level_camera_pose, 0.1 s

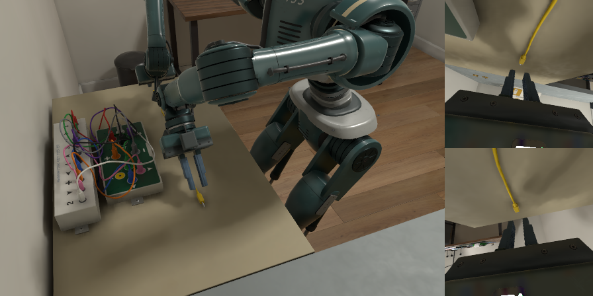R -227 583 1043, -24 71 67, -94 1 -35, 18. L -59 584 581, 28 70 -65, 92 0 39, 18. Base. Camera 634, 0 64 77, 100 1 0
R443646511476571567406501465018 L485646395528570435592500539018 B500500500

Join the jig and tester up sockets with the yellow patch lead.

R443646511476571567406501466018 L485647395528570435592500539018
